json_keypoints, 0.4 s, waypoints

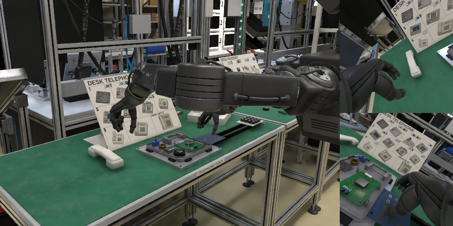R 527 -6 70, 14 23 -96, 99 -1 14, 60, tips 13 3 105, 18 76 106, 3 75 106, -10 73 103, -24 77 91. L 541 399 171, -1 -2 -100, -97 -25 1, 31, tips 13 -17 104, 20 -61 105, 5 -62 105, -8 -34 56, -18 -33 50. Base. Camera -202 983 506, 66 -70 -29, -73 -69 0
{"right": {"points": [510.6, -33.8, 185.5, 487.7, -5.4, 64.5, 566.8, -6.0, 75.7], "thumb": [12.6, 3.2, 104.9], "index": [17.8, 76.4, 105.6], "middle": [3.1, 74.9, 105.6], "ring": [-10.2, 73.3, 103.0], "little": [-24.3, 76.7, 91.2]}, "left": {"points": [542.4, 401.7, 291.1, 516.5, 392.4, 171.5, 566.3, 405.5, 170.8], "thumb": [12.6, -17.4, 104.4], "index": [20.2, -61.3, 105.3], "middle": [5.5, -61.5, 105.3], "ring": [-8.5, -33.8, 55.5], "little": [-18.3, -32.6, 50.3]}, "base": [0.0, 0.0, 0.000]}

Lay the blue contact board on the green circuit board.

{"right": {"points": [509.8, -49.2, 176.2, 476.4, -20.4, 53.8, 575.8, -21.4, 67.7], "thumb": [12.6, -16.6, 99.8], "index": [17.8, 95.6, 100.7], "middle": [3.0, 95.9, 101.7], "ring": [-10.3, 95.7, 99.3], "little": [-22.7, 91.4, 83.5]}, "left": {"points": [542.4, 402.2, 290.7, 516.9, 393.4, 171.0, 566.2, 406.1, 170.4], "thumb": [12.7, -17.3, 104.4], "middle": [5.5, -61.6, 105.3], "ring": [-8.5, -33.8, 55.3], "little": [-18.2, -32.5, 50.3]}, "base": [-0.5, -0.7, 0.000]}
